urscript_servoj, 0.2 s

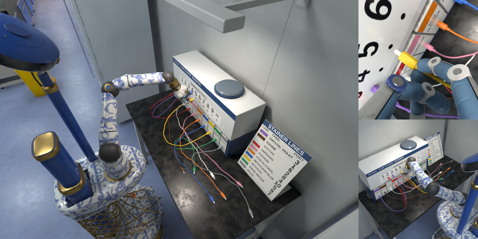R joints -71 52 -90 91 -119 -60 -19, 623 154 1051, 51 -3 -86, -86 5 -51, 14, tips 0 28 102, 8 2 145, -8 3 144. Torso joints 481. Base. Camera 114 -739 1892, 31 64 -70, 88 -47 -3
servoj([-1.2437, 0.9051, -1.5636, 1.5821, -2.0733, -1.0443, -0.3235])
rq_move(230)
set_thumb([0.000, 0.028, 0.102])
set_index([0.008, 0.002, 0.145])
set_middle([-0.008, 0.003, 0.144])
set_torso([0.481])
set_base([0.000, 0.000, 0.0000])

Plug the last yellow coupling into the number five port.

servoj([-1.2375, 0.8986, -1.5540, 1.5833, -2.0638, -1.0353, -0.3425])
rq_move(255)
set_index([-0.003, 0.002, 0.139])
set_middle([0.005, 0.000, 0.137])
set_base([0.000, 0.000, 0.0001])
